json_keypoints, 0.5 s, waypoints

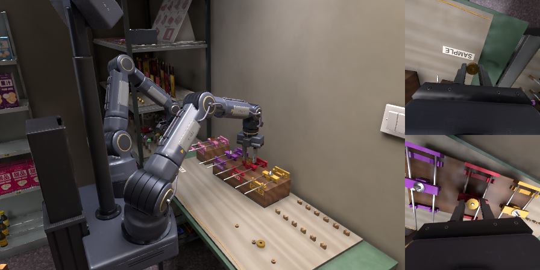R 603 9 941, 1 -1 -100, 46 -89 1, 36. L 395 370 904, 0 0 -100, -17 99 0, 28. Base. Camera -138 -882 1522, 45 81 -37, 87 -50 -2
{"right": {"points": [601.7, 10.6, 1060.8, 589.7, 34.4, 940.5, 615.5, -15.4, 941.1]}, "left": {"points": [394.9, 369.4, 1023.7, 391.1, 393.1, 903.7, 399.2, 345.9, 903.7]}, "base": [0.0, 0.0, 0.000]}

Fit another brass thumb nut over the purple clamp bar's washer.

{"right": {"points": [588.9, -10.7, 1128.2, 571.7, 14.8, 1008.0, 607.9, -36.8, 1008.4]}, "left": {"points": [441.0, 314.4, 1096.0, 439.4, 325.1, 976.0, 443.0, 304.1, 976.0]}, "base": [-0.1, 0.1, 0.001]}
